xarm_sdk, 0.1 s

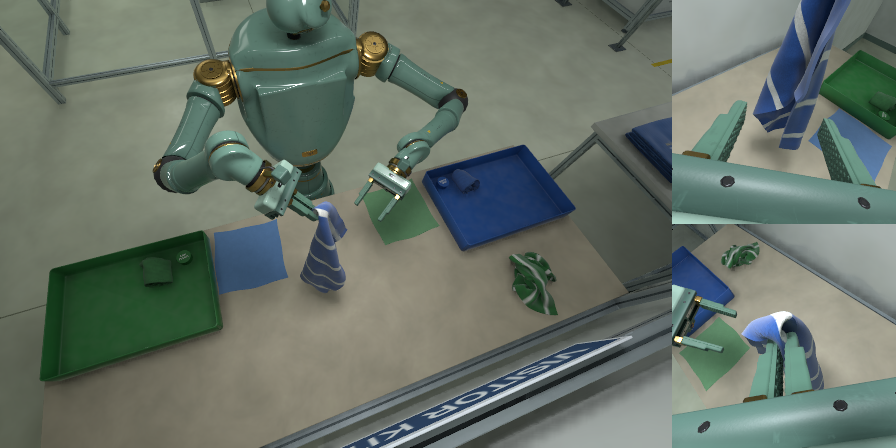R 562 -106 508, 44 63 -64, 82 -58 0, 5. L 519 68 364, 50 -78 -38, -84 -54 0, 70. Base. Camera 878 -189 1094, -42 18 -89, 33 94 4
right.set_servo_cartesian([561.7, -106.0, 508.4, -179.7, -49.9, 54.6])
right.set_gripper_position(35)
left.set_servo_cartesian([518.7, 67.7, 363.9, -179.9, -67.7, -57.6])
left.set_gripper_position(540)
base.move(0.0, 0.0, 0.0)

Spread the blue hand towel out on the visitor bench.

right.set_servo_cartesian([561.3, -106.9, 507.8, -179.7, -49.9, 51.6])
right.set_gripper_position(32)
left.set_servo_cartesian([520.9, 59.9, 367.1, -179.7, -69.3, -58.3])
